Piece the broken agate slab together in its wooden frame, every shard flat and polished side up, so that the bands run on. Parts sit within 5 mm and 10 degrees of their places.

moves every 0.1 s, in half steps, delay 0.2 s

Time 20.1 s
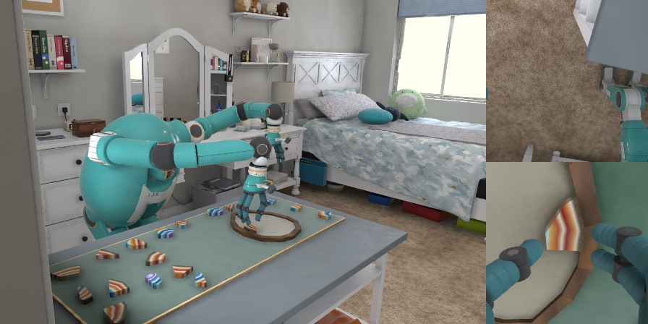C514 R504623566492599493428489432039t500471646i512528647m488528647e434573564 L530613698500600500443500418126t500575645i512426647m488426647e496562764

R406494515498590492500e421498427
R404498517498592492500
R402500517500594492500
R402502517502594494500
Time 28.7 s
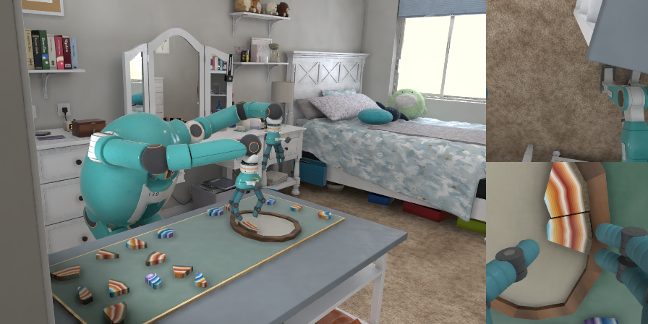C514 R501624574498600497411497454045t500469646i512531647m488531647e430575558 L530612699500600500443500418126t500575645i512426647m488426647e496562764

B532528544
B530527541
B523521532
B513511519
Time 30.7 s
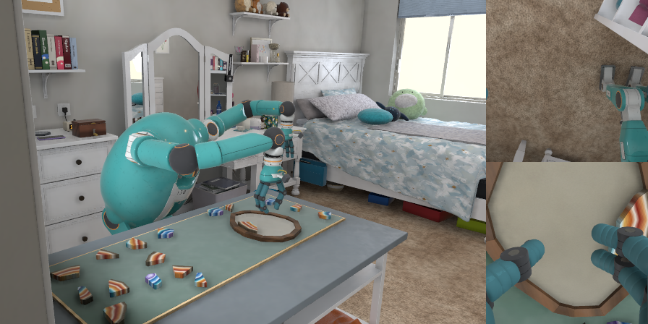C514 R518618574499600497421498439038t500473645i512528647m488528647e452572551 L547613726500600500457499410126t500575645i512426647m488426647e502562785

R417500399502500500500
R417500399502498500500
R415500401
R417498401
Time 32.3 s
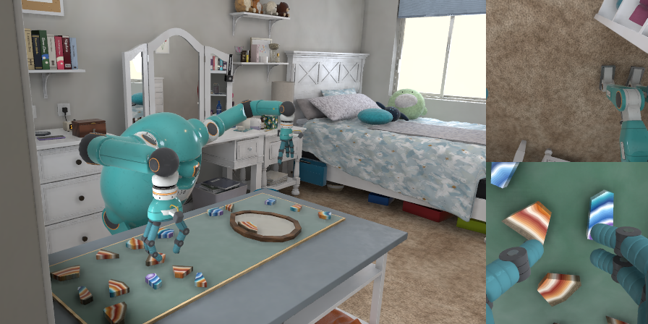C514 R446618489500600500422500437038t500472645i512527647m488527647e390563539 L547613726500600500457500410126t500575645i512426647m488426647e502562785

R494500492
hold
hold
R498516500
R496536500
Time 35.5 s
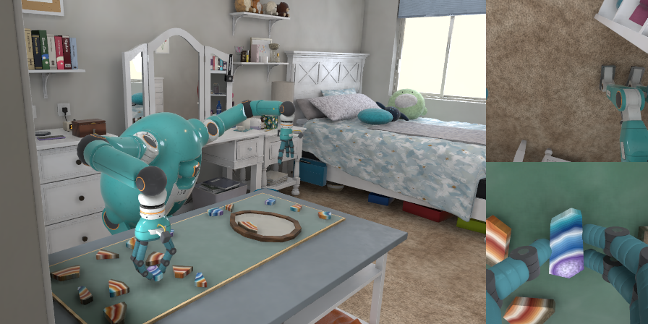C514 R442627486500600500420500440022t500480646i512518647m488519647e388564539 L547613726500600500457500410126t500575645i512426647m488426647e502562785

R581494599502562500500
R583500601502564500500
R583502601500566500500
R585502601500566500500
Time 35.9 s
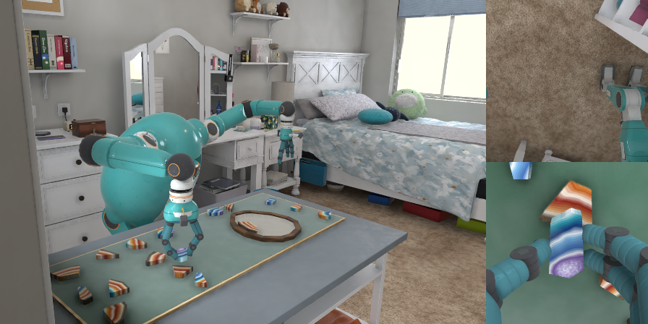C514 R458624506500600500403500477022t500480646i512518647m488519647e390563538 L547613726500600500457500410126t500575645i512426647m488426647e502562785

R583500601502566500500e558520492
R583500599502566498500
R583500599500564500500
R583502601500564500500
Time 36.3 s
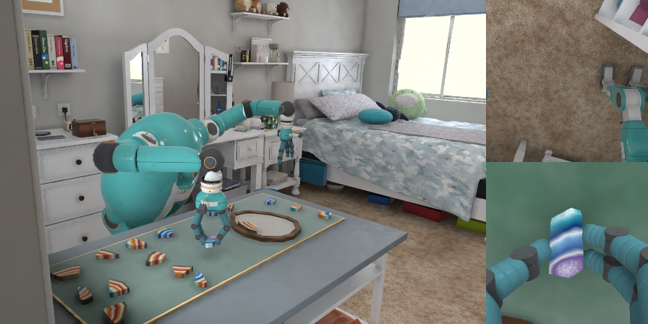C514 R476624527500600500403500525022t500480646i512518647m488519647e400568536 L547612726500600500457500410126t500575645i512426647m488426647e502562785

R583500601500564500500
R583500599502566500500
R581500599502564498500
R581500599500564498500e598508533
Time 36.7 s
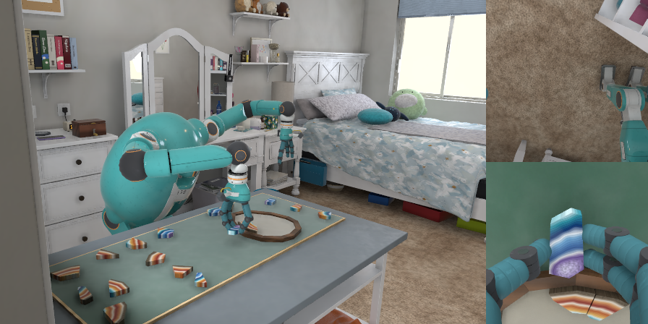C514 R494624549499600500425500566022t500480646i512518647m488519647e418574537 L547613726500600500457500410126t500575645i512426647m488426647e502562785

R575502593500560500500
R559504570500546500500
R538508544500530500500
R518506520500516498500
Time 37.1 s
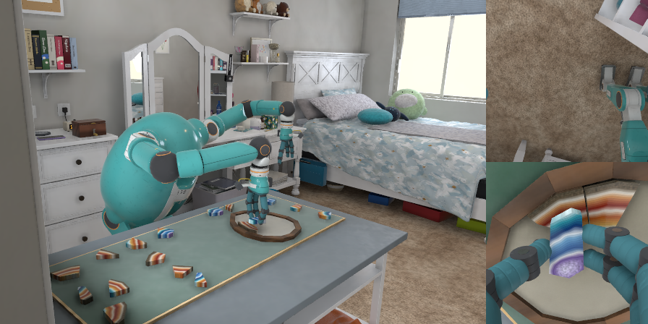C514 R511624569500600500460500592022t500480646i512518647m488519647e439577543 L547613726500600500457500410126t500575645i512426647m488426647e502562785

hold
R500500500
hold
R498500500
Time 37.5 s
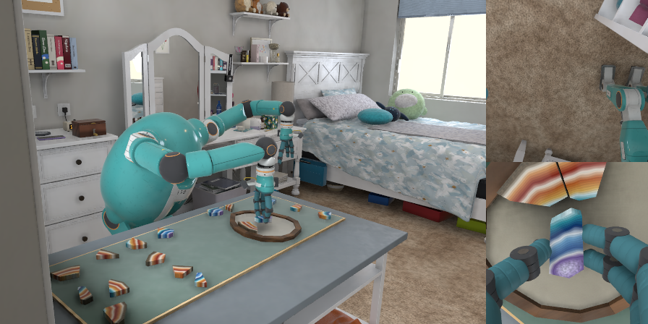C514 R514625573500600500470500595022t500480646i512518647m488519647e445578547 L547613726500600500457500410126t500575645i512426647m488426647e502562785

R496504496
R494506494
R496506494
hold
R500510500
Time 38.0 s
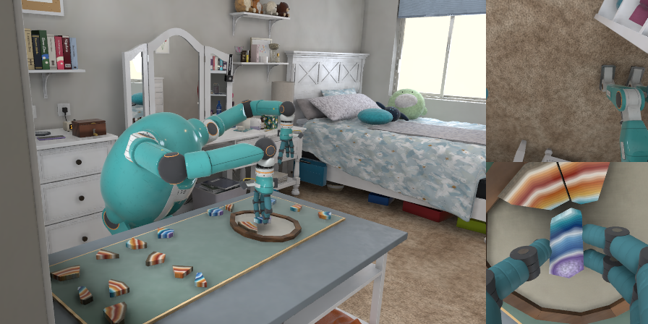C514 R514626572500600500470500595022t500480646i512518647m488519647e444578546 L547613726500600500457500410126t500575645i512426647m488426647e502562785

R500518500
R500520500
R500518500
R498510500
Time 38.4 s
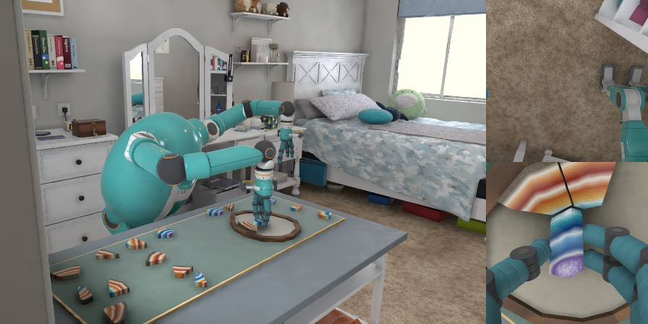C514 R514628572500600500470500595022t500480646i512518647m488519647e444579546 L547613726500600500457500410126t500575645i512426647m488426647e502562785

R496504500
hold
R498500500
hold
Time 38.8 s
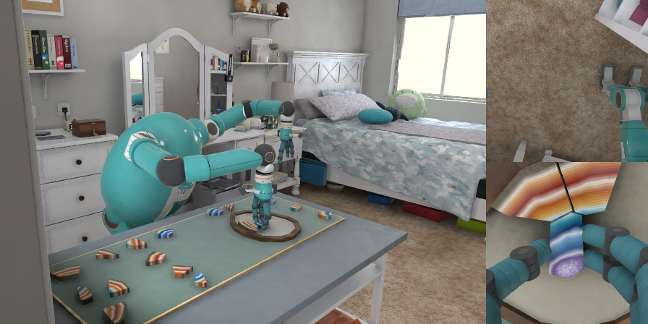C514 R513631572500600500470500595022t500480646i512518647m488519647e443580546 L547613726500600500457500410126t500575645i512426647m488426647e502562785

hold
Rt500506498i500495499m500495498
Rt500500499i500499500m500499500
Rt500498500i500501500m500502500
Rt500498500i500503500m500503500
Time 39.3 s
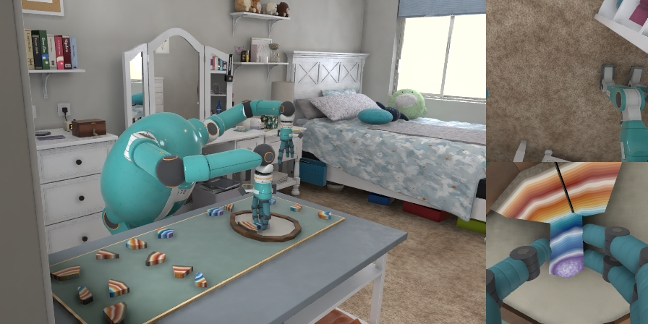C514 R513631572500600500470500595022t500479646i512519647m488519647e443580545 L547613726500600500457500410126t500575645i512426647m488426647e502562785

Rt500497500i500504500m500504500
Rt500497500
Rt500498500
hold
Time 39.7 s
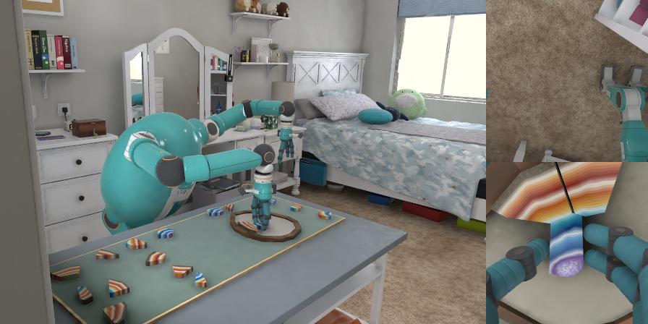C514 R513631572500600500470500595029t500476646i512522647m488522647e443580545 L547613726500600500457500410126t500575645i512426647m488426647e502562785

Rm500500499
Rt500501499
R500496500
R500488500
R500476500
R500464500
R498468500
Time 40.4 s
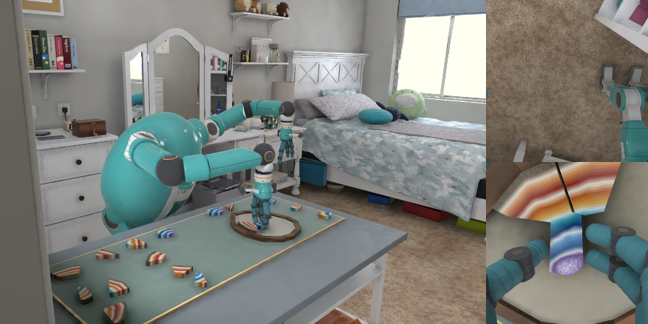C514 R513630572500600500470500595030t500476645i512523647m488523646e443580546 L547613726500600500457500410126t500575645i512426647m488426647e502562785

R500484500
hold
hold
hold
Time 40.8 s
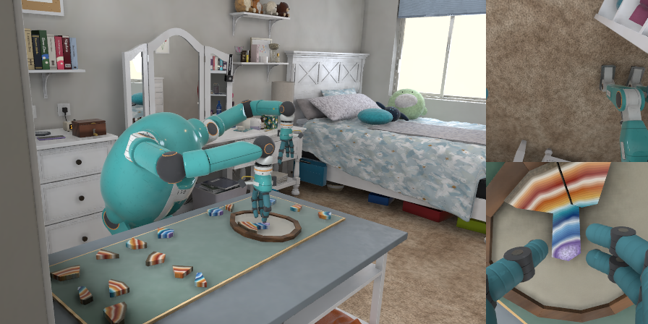C514 R513624572500600500470500595030t500476645i512523647m488523646e443577546 L547613726500600500457500410126t500575645i512426647m488426647e502562785

R506482508500488500500t500491500i500509499m500508500
R514466520500474500500t500484500i500516499m500516500
R530470542500450500500m500514500
R544482558500426500500i500509500
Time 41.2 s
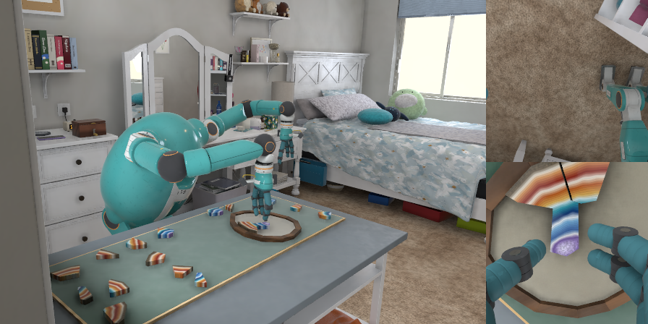C514 R514622573500600500464500593038t500472645i512527647m488527647e444577546 L547613726500600500457500410126t500575645i512426647m488426647e502562785

R551494568500412500500
R553498572500410500500
R553500572500410500500
R553500570500408500500
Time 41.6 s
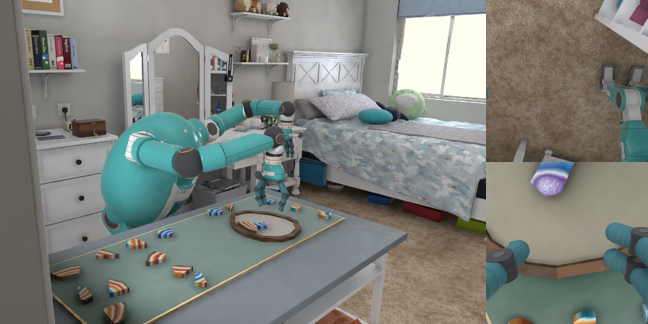C514 R523618586500600500421500561061t500460645i512539647m488538646e454576553 L547613726500600500457500410126t500575645i512426647m488426647e502562785

R553500572500408498500
R553500572500408498500
R553500570500408498500
R553500570500408500500
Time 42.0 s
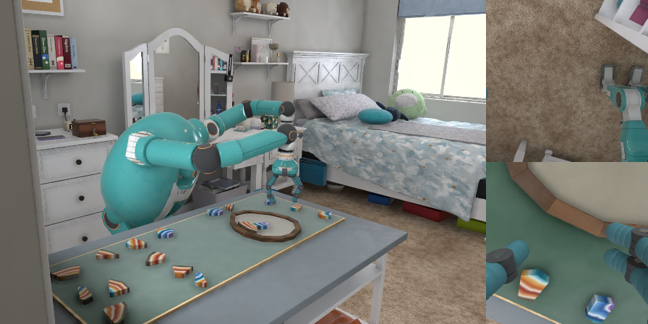C514 R535618601500600500400500498061t500460645i512539647m488538646e467575566 L547613726500600500457500410126t500575645i512426647m488426647e502562785

R551500570500412500500
R548500564500418498500
R538500550500434498500
R524500534500456498500
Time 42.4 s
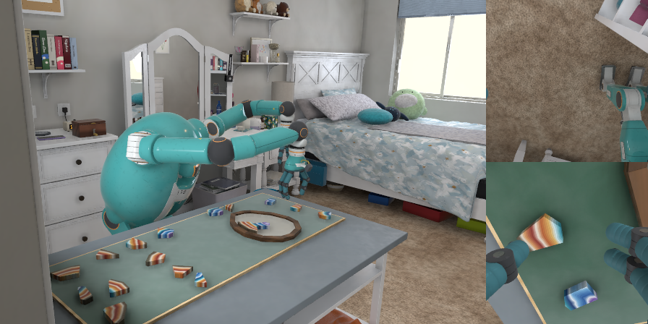C514 R546618616499600500422499437061t500460645i512539647m488538646e478573584 L547613726500600500457500410126t500575645i512426647m488426647e502562785

R512500516500478498500
hold
hold
R500500500500500500500
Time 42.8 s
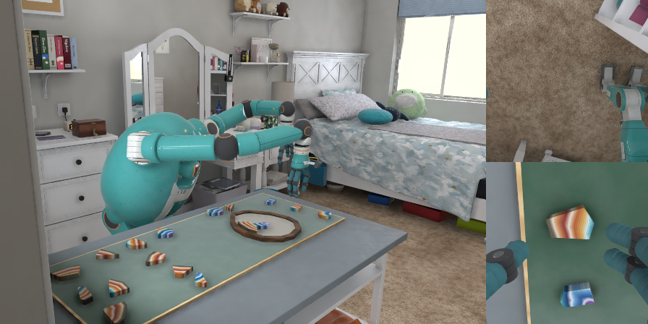C514 R550618622500600500442500418061t500460645i512539647m488538646e482572594 L547613726500600500457500410126t500575645i512426647m488426647e502562785

hold
hold
R500516500500502500500
R498534498500506500500
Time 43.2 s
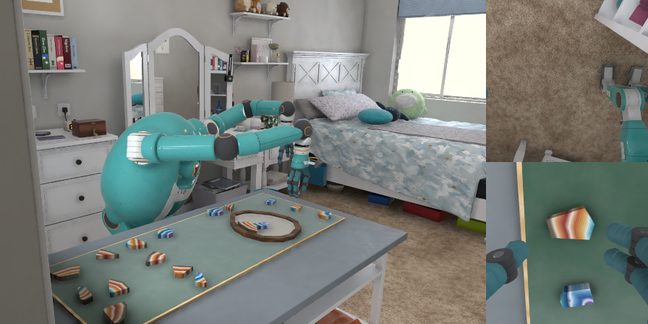C514 R550618622500600500443500418061t500460645i512539647m488538646e482572595 L547613726500600500457500410126t500575645i512426647m488426647e502562785

R496552498500508500500
R496560498500506500500
R498552500500504500500
R500536500
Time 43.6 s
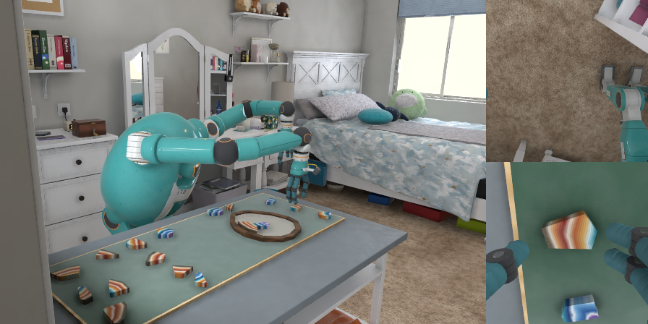C514 R550626622500600500439500420061t500460645i512539647m488538646e481575593 L547613726500600500457500410126t500575645i512426647m488426647e502562785

R500518500
hold
hold
hold
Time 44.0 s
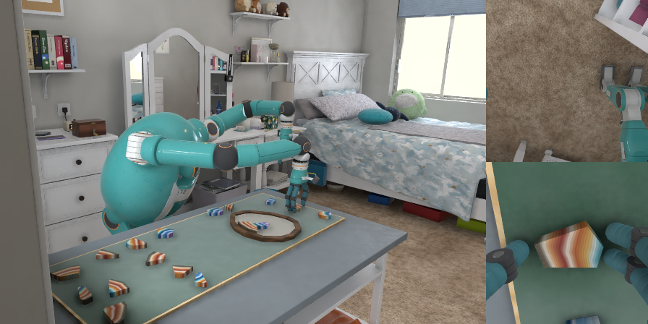C514 R550633622500600500438500421061t500460645i512539647m488538646e481580592 L547613726500600500457500410126t500575645i512426647m488426647e502562785

Rt500505500i500495500m500495500
R500498500500500498500
Rt500505500i500495500m500495500
R500500500t500505500i500495500m500495500
Rt500504500i500495500m500495500
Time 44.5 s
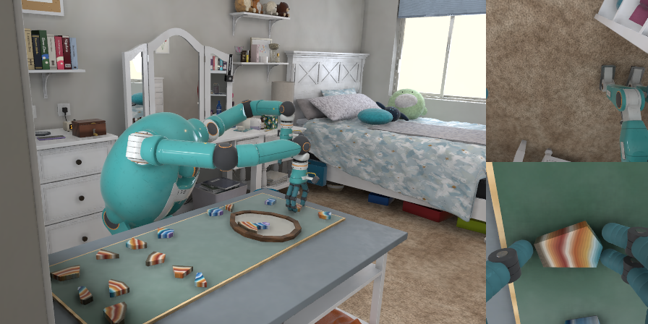C514 R550633622501600500438500421054t500464645i512535647m488535646e481580592 L547613726500600500457500410126t500575645i512426647m488426647e502562785

Rt500504500i500495500m500495500
Rt500499500i500495500m500501500
Ri500495500m500501500
Ri500498500
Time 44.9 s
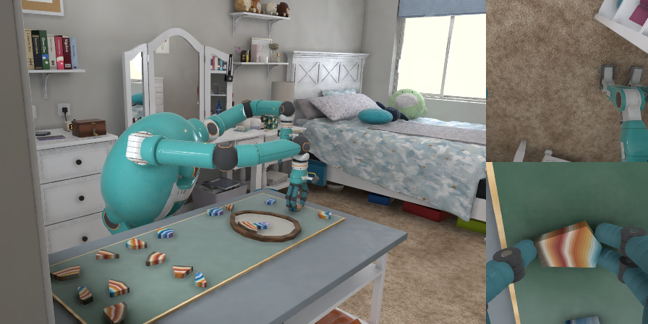C514 R550633622501600500438500421047t500467645i512530647m488532647e481580591 L547613726500600500457500410126t500575645i512426647m488426647e502562785

Rt500505499i500498499m500496499
Rt500510499i500494499m500493499
Rt500512498i500492498m500490499
Ri500491498
Rt500511498i500490498m500490498
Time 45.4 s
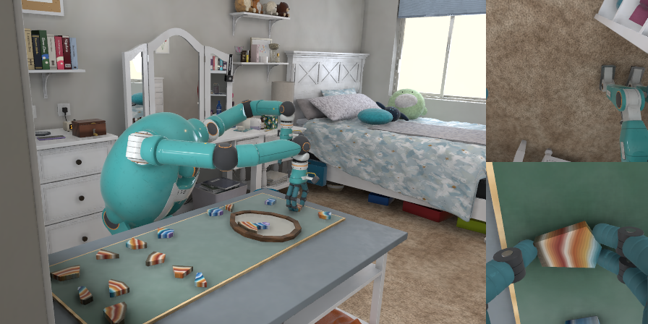C514 R550633622501600500438500421045t500468645i512528647m488531646e481580591 L547613726500600500457500410126t500575645i512426647m488426647e502562785

R500496500
R498474498500496500500i500491498
R492454494500488500500
R466458474502458502500
R440476452502424502500
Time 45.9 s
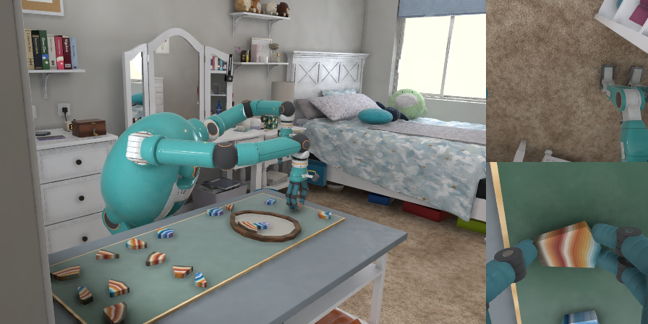C514 R549629622501600500440500420044t500468645i512527647m488530647e481579591 L547613726500600500457500410126t500575645i512426647m488426647e502562785

R428490439502406504500
R426496439502402504500
R424500441502400504500
R424500441504400502500
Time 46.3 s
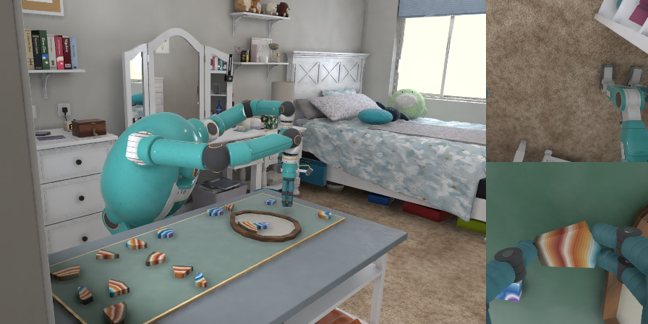C514 R537624612499600501492501400044t500468645i512527647m488530646e474577577 L547613726500600500457500410126t500575645i512426647m488426647e502562785

R424500439504400502500
R426500439504400504500
R424500441504400504500
R424500441506400502500
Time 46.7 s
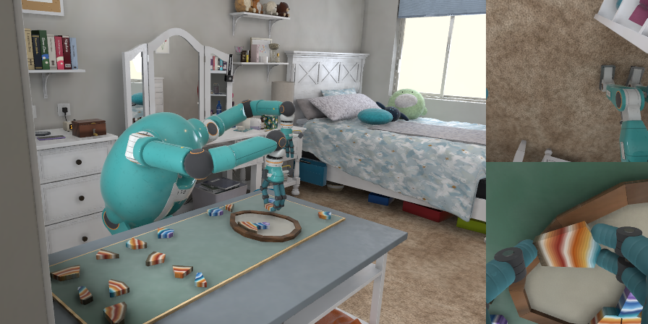C514 R521624599497600501561503420044t500468645i512527647m488530646e462578560 L547613726500600500457499410126t500575645i512426647m488426647e502562785

R426500441506402502500
R432500445506408504500
R446502456506426502500
R464502472504450502500
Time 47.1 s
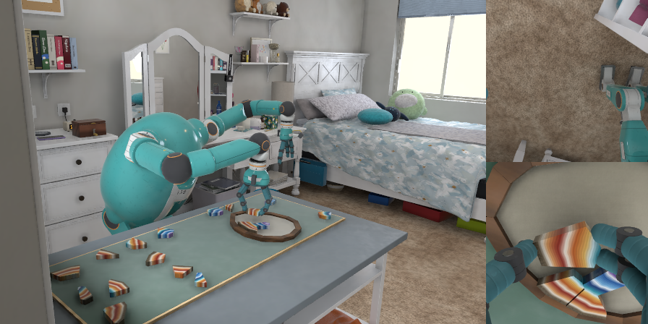C514 R505625587495600502598506481044t500468645i512527647m488530646e447578548 L547613726500600500457500410126t500575645i512426647m488426647e502562785

R482502486502474502500
hold
hold
hold
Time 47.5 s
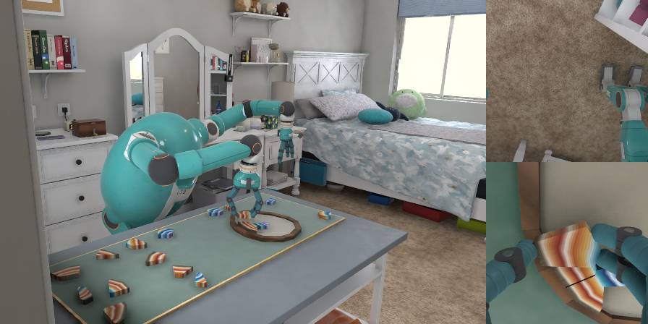C514 R498625581493600503599507513044t500468645i512527647m488530646e438578543 L547613726500600500457500410126t500575645i512426647m488426647e502562785

R502502500498500500500
R502506500498498498500
R500514500
R500520500
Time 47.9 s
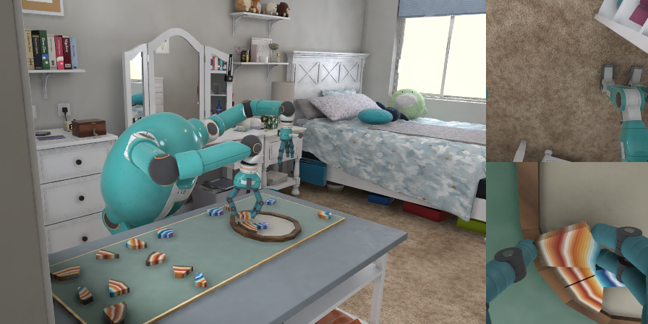C514 R498625581493600502599507513044t500468645i512527647m488530646e438578543 L547613726500600500457500410126t500575645i512426647m488426647e502562785

R500520500
R500518500
R500512498
R498506496
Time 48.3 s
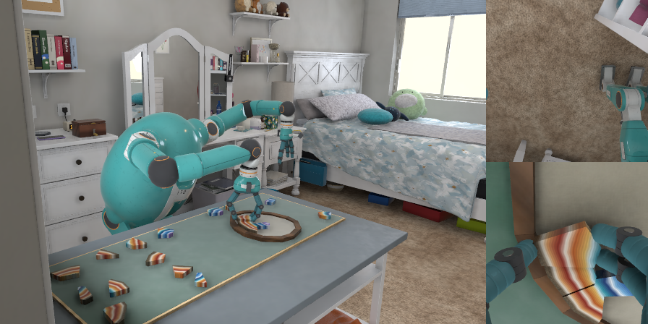C514 R498629581493600502599506513044t500468645i512527647m488530646e438580543 L547613726500600500457500410126t500575645i512426647m488426647e502562785

R498500494
R500500494
hold
hold
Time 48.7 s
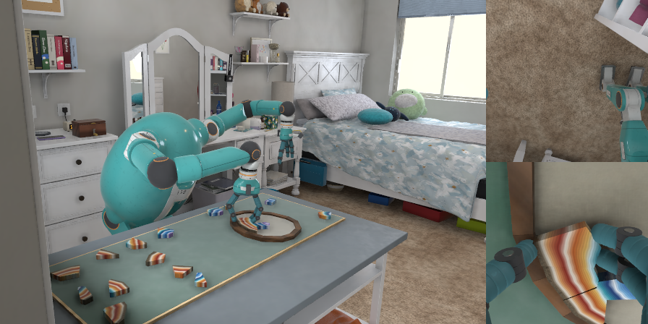C514 R498630580493600502599506513044t500468645i512527647m488530646e437581542 L547613726500600500457500410126t500575645i512426647m488426647e502562785

hold
R498498498
R496498498
hold
hold
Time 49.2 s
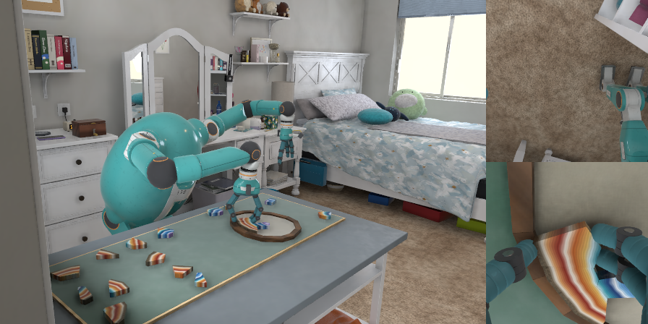C514 R498630580494600502599506513044t500468645i512527647m488530646e437581542 L547613726500600500457500410126t500575645i512426647m488426647e502562785

Rt500509498i500494499m500493499
Rt500503500i500498500m500498500
Rt500499500i500501500m500501500
Rt500498500i500502500m500502500
Rt500496500i500503500m500503500
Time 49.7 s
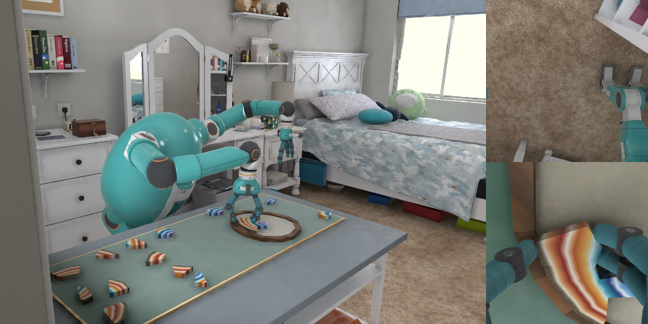C514 R498630580494600502599506513045t500468646i512528647m488532647e436581542 L547613726500600500457500410126t500575645i512426647m488426647e502562785

Rt500496500i500503500m500503500
Rt500498500
Ri500504500m500501500
hold
hold
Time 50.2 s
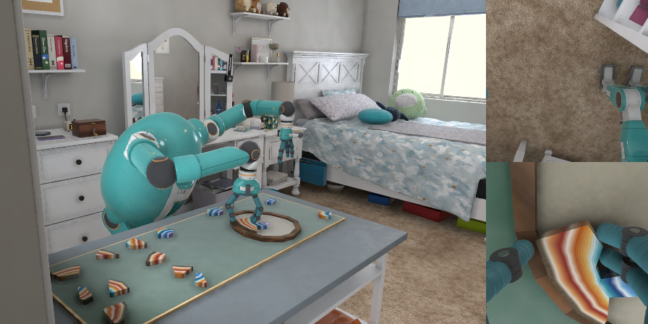C514 R497630580493600502599506513053t500464646i512533647m488535647e436581542 L547613726500600500457500410126t500575645i512426647m488426647e502562785

R500498500
R500490500
R500482500
R500476500
R500474500
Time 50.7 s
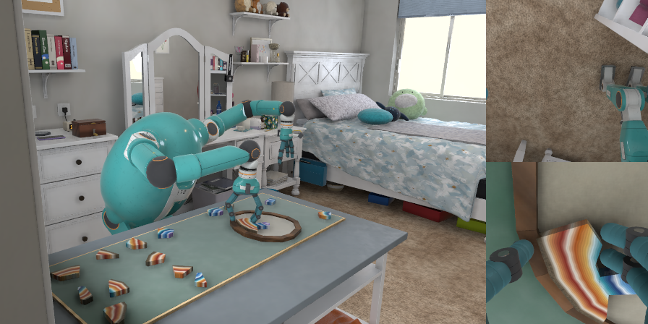C514 R497629580493600502599506513054t500464646i512535647m488535647e436580542 L547613726500600500457500410126t500575645i512426647m488426647e502562785

R500482500
hold
hold
hold
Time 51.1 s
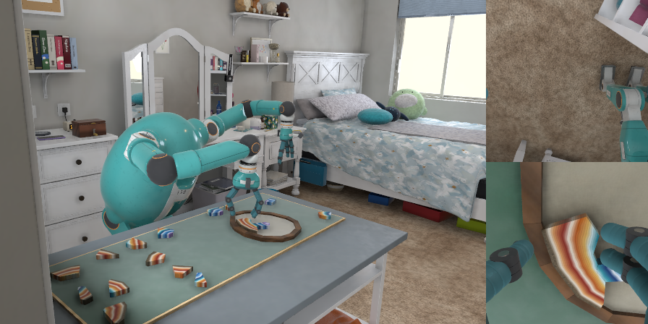C514 R497625580493600502599506513054t500464646i512535647m488535647e437578542 L547613726500600500457500410126t500575645i512426647m488426647e502562785

R498482490500506500500t500497500i500503500m500502500
R492466474500512500500
R482468440498526500500
R473482410496542500500t500499500e440474480
R469492390496550498500
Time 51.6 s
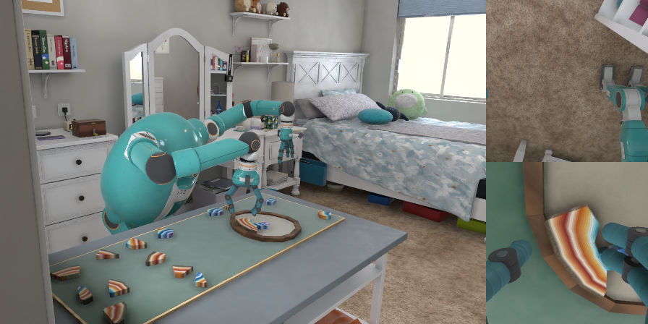C514 R497621577494600502599506509057t500462646i512537647m488536647e435576542 L547613726500600500457500410126t500575645i512426647m488426647e502562785

R467496386496552498500
R467500386496552498500
R467500386496554498500
R467500386496554498500
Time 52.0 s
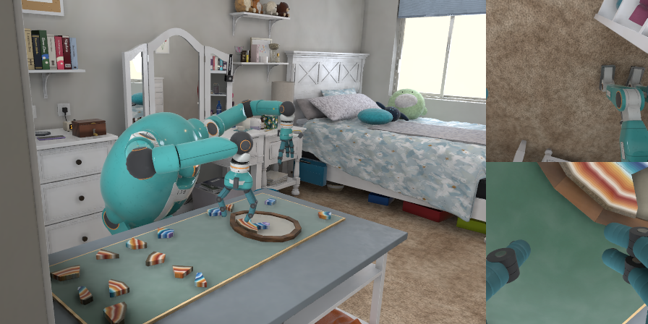C514 R491619556495600502597505475059t500461646i512537647m488537647e421572538 L547613726500600500457500410126t500575645i512426647m488426647e502562785

R467500384496552498500
R467500386498552498500
R467500386498554498500
R467500386496554498500
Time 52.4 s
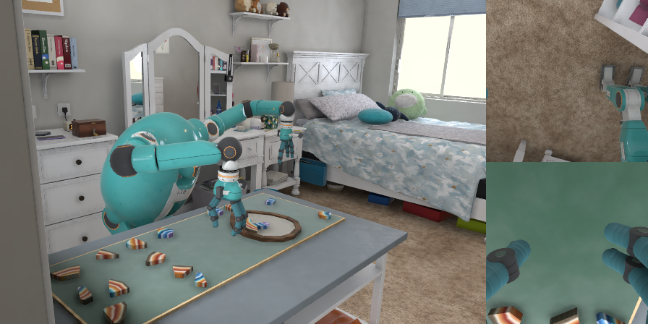C514 R484619531497600501579503439059t500461646i512537647m488537647e411570536 L547613726500600500457500410126t500575645i512426647m488426647e502562785

R467500386496552498500
R467500390498550498500
R471500398498546498500
R479500422498536500500
